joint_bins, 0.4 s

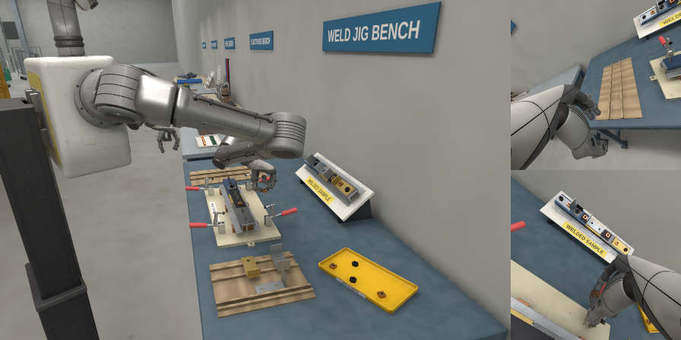R joints 63 39 -95 113 28 -89 124, 592 -102 130, 0 0 -100, 91 -42 0, 4, tips 17 37 122, 19 66 123, 7 48 68, -11 47 60. L joints -9 82 -20 122 35 -45 57, 493 501 186, 0 0 -100, -100 -8 0, 50, tips 13 -18 134, 26 -83 136, 7 -84 136, -11 -44 71. Torso joints 915. Base. Camera -136 -964 649, 58 73 -36, 77 -63 -3

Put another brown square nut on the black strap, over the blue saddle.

139 82 134 103 144 109 135 0 128 128 128 128 128 128 128 128 128 128 128 128 128 128 128 128 128 128 128 122 128 128 128 128 128 128 128 128 128 128 128 128 128 128 128 128
